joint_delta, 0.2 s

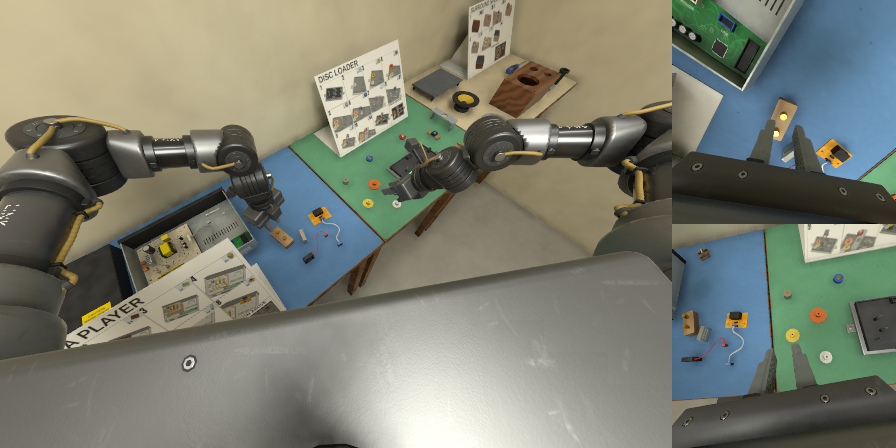R joints 79 56 -100 128 -45 -33 -69, 489 -233 175, 47 33 -82, 58 -82 0, 22. L joints 81 17 -106 98 -73 -11 40, 477 127 87, 0 0 -100, 77 -64 0, 25. Torso joints 873. Base. Camera 115 -11 701, 47 -8 -88, -17 -99 0

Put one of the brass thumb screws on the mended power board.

R499500500499501501498500 L494492471483532496490500
